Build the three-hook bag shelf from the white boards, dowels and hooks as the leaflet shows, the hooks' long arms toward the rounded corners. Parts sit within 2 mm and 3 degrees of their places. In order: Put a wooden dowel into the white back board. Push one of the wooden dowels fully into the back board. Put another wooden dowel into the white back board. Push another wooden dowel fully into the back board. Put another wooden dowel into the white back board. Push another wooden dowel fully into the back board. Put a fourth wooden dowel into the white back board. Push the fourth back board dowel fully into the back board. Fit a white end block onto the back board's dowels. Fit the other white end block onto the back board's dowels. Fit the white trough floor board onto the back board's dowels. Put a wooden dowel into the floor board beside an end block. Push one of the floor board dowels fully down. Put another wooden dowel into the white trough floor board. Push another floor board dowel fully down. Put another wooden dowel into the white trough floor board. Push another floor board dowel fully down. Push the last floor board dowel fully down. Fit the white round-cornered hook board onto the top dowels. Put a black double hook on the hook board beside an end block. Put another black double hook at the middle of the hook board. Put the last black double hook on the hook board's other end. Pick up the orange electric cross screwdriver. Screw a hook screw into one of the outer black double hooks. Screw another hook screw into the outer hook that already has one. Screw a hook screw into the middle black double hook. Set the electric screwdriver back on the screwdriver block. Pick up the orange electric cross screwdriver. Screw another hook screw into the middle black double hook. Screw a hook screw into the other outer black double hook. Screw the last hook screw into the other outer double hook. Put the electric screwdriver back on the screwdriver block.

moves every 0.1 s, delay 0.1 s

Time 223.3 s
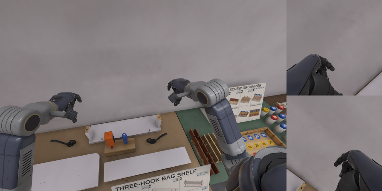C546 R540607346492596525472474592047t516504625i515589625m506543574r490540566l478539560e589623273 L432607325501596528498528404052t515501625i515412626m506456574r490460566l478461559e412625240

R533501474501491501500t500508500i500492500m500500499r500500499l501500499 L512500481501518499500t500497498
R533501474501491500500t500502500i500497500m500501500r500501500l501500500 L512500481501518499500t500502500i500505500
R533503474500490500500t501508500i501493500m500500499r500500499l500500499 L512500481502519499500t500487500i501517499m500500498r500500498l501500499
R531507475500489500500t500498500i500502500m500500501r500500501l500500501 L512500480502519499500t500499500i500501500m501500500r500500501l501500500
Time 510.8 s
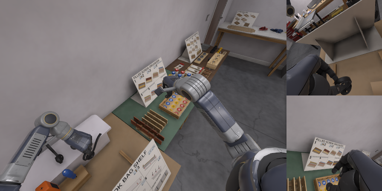C546 R531608354495597525480474595014t515527624i515567626m507544574r490540566l479539560e593613285 L433658300500600500403500524002t515466624i516443625m506455563r490457556l478458551e400617236

L500480507500481500500
L500482513500481500500
L499484519500482500500
L498489523500482500500
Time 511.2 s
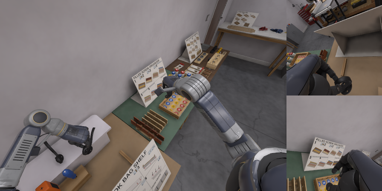C546 R531608354495597525480474595014t515527624i515567626m507544574r490540566l479539560e593613285 L433650305500600500400500495002t515466624i516443625m506455563r490457556l478458551e400617234

L498495526501481500500
L499499526501481500500
L499500525501482500500
L499500528501482500500t503486495r500499500
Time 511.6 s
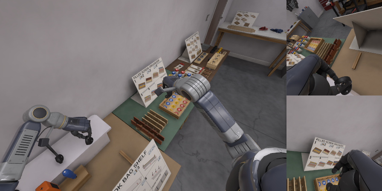C546 R531608354495597525480474595014t515527624i515567626m507544574r490540566l479539560e593613285 L432648316500600499405500468002t515466624i516443625m506455563r490457556l478458551e401617238

L498501531501481500500
L498506530500481500500
L498511526500481500500
L498515523501481501500
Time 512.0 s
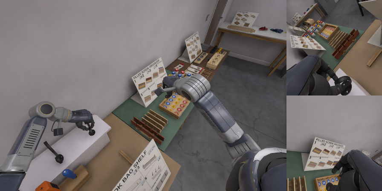C546 R531608354495597525480474595014t515527624i515567626m507544574r490540566l479539560e593613285 L431650330501600499418500442002t516466624i516443625m506455563r490457556l478458551e402617243

L499516521501482501500
L499514517501485500500
L500511513501488500500
L500507507501493501500
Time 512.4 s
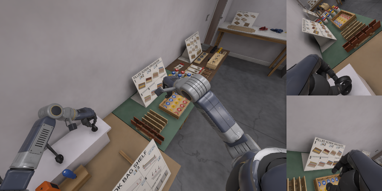C546 R531608354495597525480474595014t515527624i515567626m507544574r490540566l479539560e593613285 L430657339501600499435500424002t517466624i516443625m506455563r490457556l478458551e405619245

hold
hold
hold
hold
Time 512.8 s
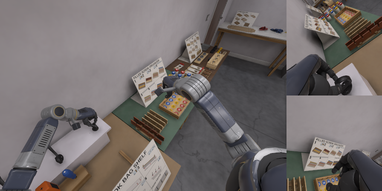C546 R531608354495597525480474595014t515527624i515567626m507544574r490540566l479539560e593613285 L430658340500600500438500421002t517466624i516443625m506455563r490457556l478458551e406620245

L492501496500502500500
L484503494500503500500
L481504494500503500500
L484504494500504500500t500486496
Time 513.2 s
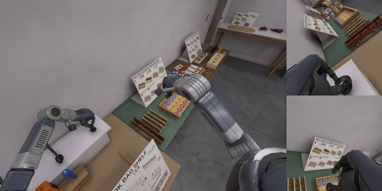C546 R531608354495597525480474595014t515527624i515567626m507544574r490540566l479539560e593613285 L425659339500600500436500423002t517466624i516443625m506455563r490457556l478458551e406620245

L490505496
L497505497
L502505497
L504504496
